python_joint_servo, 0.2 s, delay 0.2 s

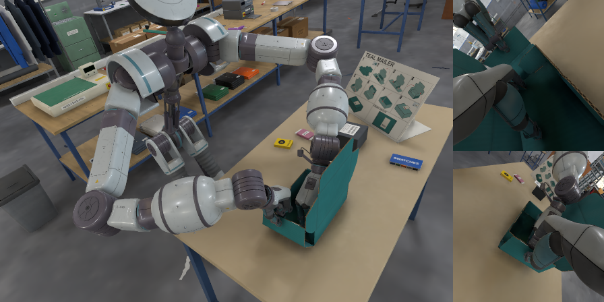R joints 73 50 -51 103 90 -72 -53, 673 -187 919, 12 -4 -99, -2 100 -4, 0, tips 21 50 151, 25 67 153, 9 55 79. L joints 105 31 -107 93 92 -32 -34, 707 -45 818, 18 1 -98, -3 100 0, 80, tips 19 10 152, 21 -126 154, 9 -53 89. Torso joints 476. Base. Camera 1049 -662 1673, -61 52 -60, 73 67 -17
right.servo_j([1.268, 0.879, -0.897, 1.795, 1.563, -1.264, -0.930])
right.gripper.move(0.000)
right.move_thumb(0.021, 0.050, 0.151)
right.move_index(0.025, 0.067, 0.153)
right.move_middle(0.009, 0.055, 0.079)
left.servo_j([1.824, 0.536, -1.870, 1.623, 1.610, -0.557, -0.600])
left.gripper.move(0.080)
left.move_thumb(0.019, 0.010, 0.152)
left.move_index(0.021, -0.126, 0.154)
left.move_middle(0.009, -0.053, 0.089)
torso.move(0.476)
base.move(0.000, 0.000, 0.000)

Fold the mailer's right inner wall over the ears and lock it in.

right.servo_j([1.326, 0.821, -0.940, 1.822, 1.470, -1.322, -0.812])
right.move_thumb(0.025, 0.074, 0.141)
right.move_index(0.030, 0.044, 0.142)
left.servo_j([1.805, 0.533, -1.867, 1.604, 1.627, -0.551, -0.631])
left.gripper.move(0.065)
left.move_thumb(0.021, 0.004, 0.153)
left.move_index(0.022, -0.122, 0.155)
left.move_middle(0.009, -0.054, 0.091)
